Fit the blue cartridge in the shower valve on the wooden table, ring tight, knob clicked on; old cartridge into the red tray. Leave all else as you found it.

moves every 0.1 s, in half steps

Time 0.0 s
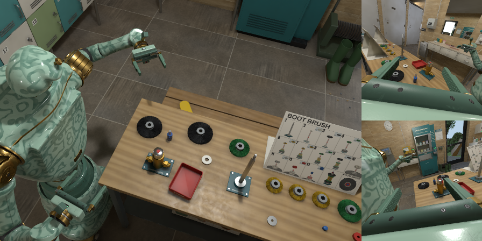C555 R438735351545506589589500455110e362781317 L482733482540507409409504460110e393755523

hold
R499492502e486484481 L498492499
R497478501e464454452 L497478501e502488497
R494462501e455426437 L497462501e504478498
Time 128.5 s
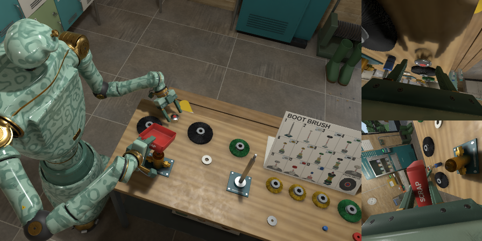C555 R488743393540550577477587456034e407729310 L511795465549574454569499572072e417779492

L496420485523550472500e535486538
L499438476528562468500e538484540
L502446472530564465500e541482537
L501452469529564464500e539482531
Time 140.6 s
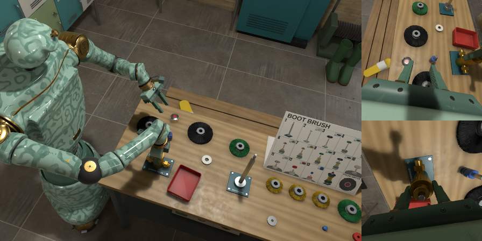C555 R493785398500600500523500597052e437723354 L497768457557577470454500411042e430764523

R498500499500500500490
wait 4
R500500500501458498500
R500498500501416498500
R500498500499398497500
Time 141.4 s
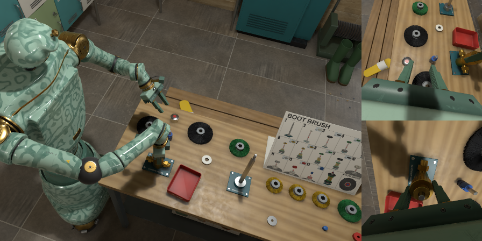C555 R493785399499600499483500599052e437724354 L497768457557577470454500411042e430764523

R499498497501398496500 L498498499
R499498497501398498500
R501498496501400498500
R501498496499398497500
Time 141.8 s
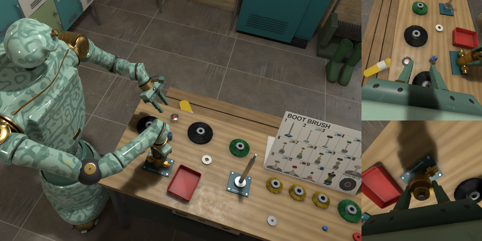C555 R493785399500600500420500560052e436726354 L497768457557577470454500411042e430764523

R502498494499398497500
R502498494499398497500
R504498493499400497500
R504498493498400496500
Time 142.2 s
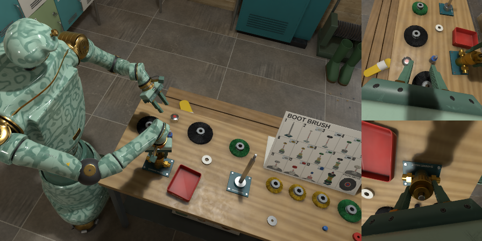C555 R493785399499600500400499498052e436728355 L497768457557577470454500411042e430764523

R504498493499400494500
R507498493499398494500
R507498493499398494500
R509498494500400493500
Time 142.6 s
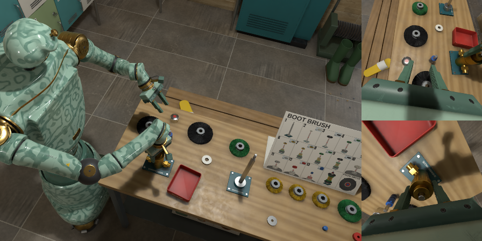C555 R492785399498600500436498423052e435730356 L497768457557577470454500411042e430764523

R509496494500400493500
R509496494502398494500
R507496497502398494500
R504496498502400494500
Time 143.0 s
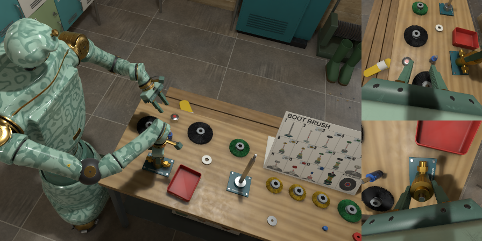C555 R493785399499600499506499400051e435732357 L497768457557577470454500411042e430764523

R504496498503400495500
R505496496502398497500
R503496495502406497500
R503496495502442497500
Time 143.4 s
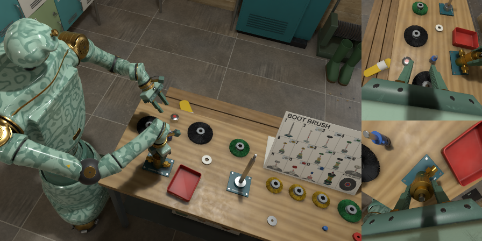C555 R493785399499600499569500427051e434733357 L497768457557577470454500411042e430764523

R503496495502478497500
hold
hold
R504496493501502498513
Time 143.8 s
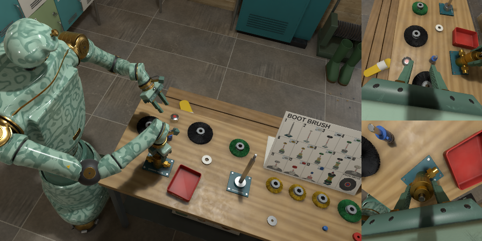C555 R493785399500600499572500431050e434734357 L497768457557577470454500411042e430764523

hold
hold
hold
R498498503500508500500
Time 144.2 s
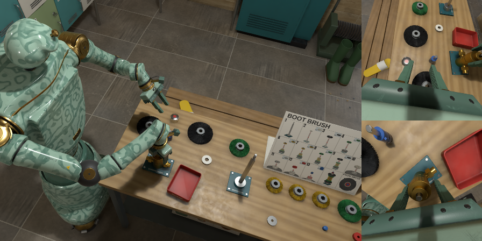C555 R493785398500600500571499430063e434733356 L497768456557577470454500411042e430764523

R499500502502544501500
R499500502502582501500e505488496
R500500500501602503500
R497498501501606503500
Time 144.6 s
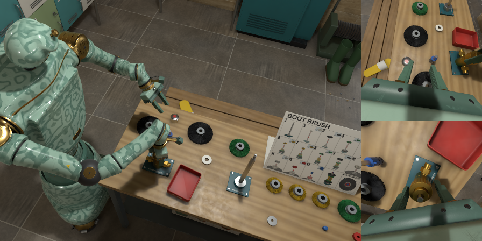C555 R493785398500600500518500402063e435732356 L497768456557577470454500411042e430764523

R497498501501606503500
R500498500502604501500
R499500502502606501500
R497500501501604503500
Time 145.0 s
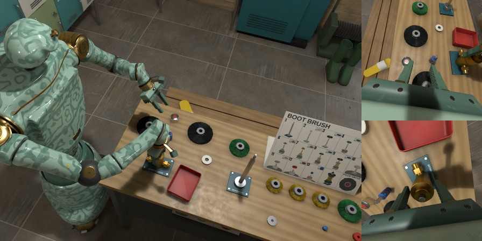C555 R493785398500600500444500417063e435730355 L497768456557577470454500411042e430764523

R497498501501604503500
R499498502501606503500
R499500502501606503500
R499500502499606502500
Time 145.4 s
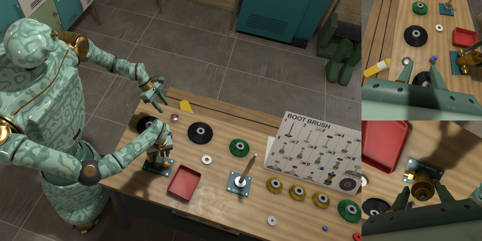C555 R493785399500600500402500481063e436729355 L497768456557577470454500411042e430764523

R498498499499604502500
R497498501502606501500
R499498502502606501500
R497500501501606503500
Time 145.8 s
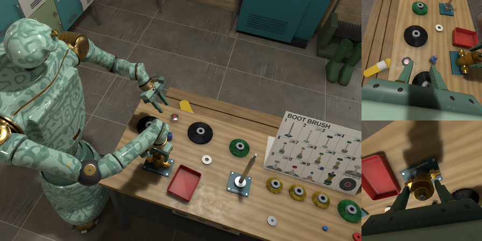C555 R493785399500600500418501557063e436727354 L497768456557577470454500411042e430764523

R497500501501604503500
R498500499501604503500
R500498500502604501500
R499498502502606501500
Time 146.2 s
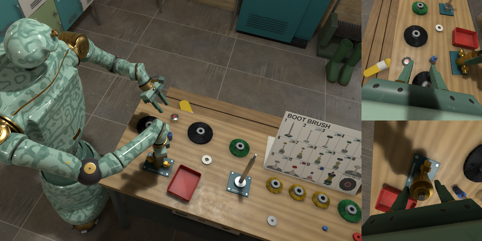C555 R493785399500600500481500598063e437725354 L497768456557577470454500411042e430764523

R497500501501606503500e505482496
R497500501501606503500
R500498500501604503500
R499498502502604501500
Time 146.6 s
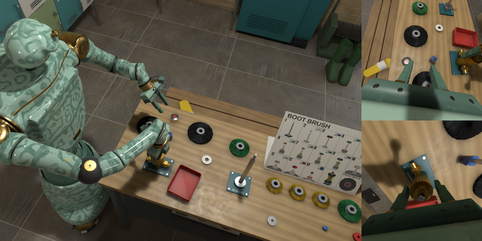C555 R493785399500600500556500583063e438721353 L497768456557577470454500411042e430764523

R497500501500606500500
R497500501499600502500
R500498500501562503500
hold
